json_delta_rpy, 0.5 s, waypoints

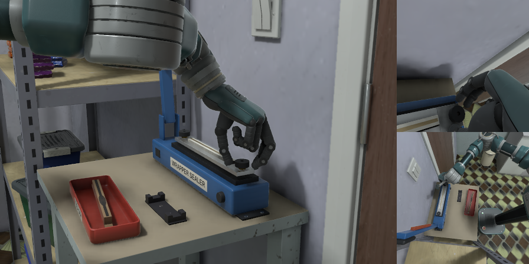R 609 -208 94, -1 0 -100, 69 -73 -1, 34, tips 14 22 124, 24 71 125, 6 71 125, -10 41 62, -22 40 55. Base. Camera 117 -815 350, 53 81 -26, 84 -55 -1

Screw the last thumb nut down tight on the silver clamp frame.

{"arm": {"position": {"x": -17.4, "y": 2.5, "z": 58.8}, "rotation": {"roll": -0.4, "pitch": -0.1, "yaw": 10.5}, "grip": 0.52, "thumb": {"thumb_x": 1.3, "thumb_y": -7.7, "thumb_z": 0.0}, "index": {"index_x": -1.0, "index_y": 8.0, "index_z": 0.0}, "middle": {"middle_x": 0.0, "middle_y": 9.1, "middle_z": 0.0}, "ring": {"ring_x": 0.0, "ring_y": -0.1, "ring_z": 3.0}, "little": {"little_x": -0.2, "little_y": 0.0, "little_z": 3.5}}, "base": {"forward": 0.0, "left": 0.1, "turn_left": 0.0}}
